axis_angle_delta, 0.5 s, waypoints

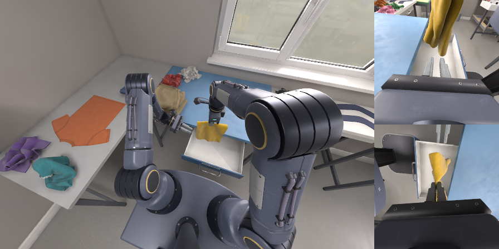R 436 20 1012, 0 0 -100, 99 17 0, 4. L 445 140 859, 1 -93 -38, -100 -1 0, 15. Base. Camera 41 24 1556, 53 18 -83, 32 -95 0

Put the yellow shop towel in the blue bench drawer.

right position: 0.0 0.0 0.0; rotation: -0.16 -0.37 0.91 0.1; gripper: 0.0
left position: 1.1 8.7 5.2; rotation: 0.98 0.00 -0.21 3.6; gripper: 5.6
base: 0.0 0.0 0.0
